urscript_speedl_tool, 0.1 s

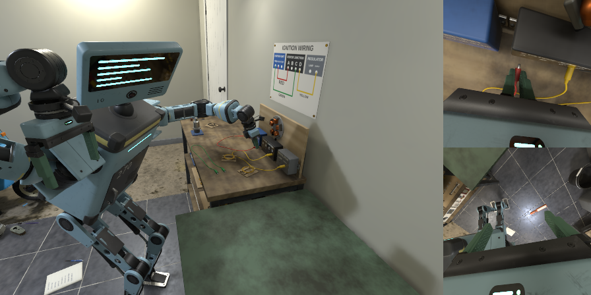R -332 243 416, 0 100 0, -20 0 -98, 110. L 189 518 1101, 33 94 9, 28 0 -96, 11. Base. Camera 575, -1 43 90, 100 1 0

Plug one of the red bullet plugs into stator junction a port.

speedl(in_tool([0.000, 0.000, 0.000, 0.00, 0.00, 0.00]), a=5) # right
rq_move(0) # right
speedl(in_tool([0.043, 0.003, 0.012, 0.00, 0.00, 0.00]), a=5) # left
rq_move(255) # left
set_base([0.000, 0.000, 0.00])
